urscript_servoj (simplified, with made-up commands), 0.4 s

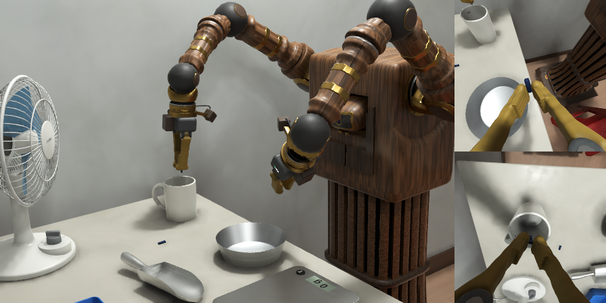R joints 128 9 35 77 138 59 50, 563 -134 141, 9 -2 -100, 21 98 0, 6. L joints 133 6 -4 87 41 -73 61, 479 156 147, -22 -68 -70, -97 10 22, 6. Torso joints 240. Camera 1210 1068 567, -52 -80 -28, -83 56 -4
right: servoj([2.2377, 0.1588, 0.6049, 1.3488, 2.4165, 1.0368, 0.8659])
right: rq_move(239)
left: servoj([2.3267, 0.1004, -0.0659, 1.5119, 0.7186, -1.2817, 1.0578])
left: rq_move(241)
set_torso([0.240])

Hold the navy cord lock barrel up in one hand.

right: servoj([2.2201, 0.1557, 0.5972, 1.3500, 2.4063, 1.0141, 0.8712])
right: rq_move(255)
left: servoj([2.3257, 0.1001, -0.0658, 1.5106, 0.7187, -1.2818, 1.0583])
left: rq_move(255)
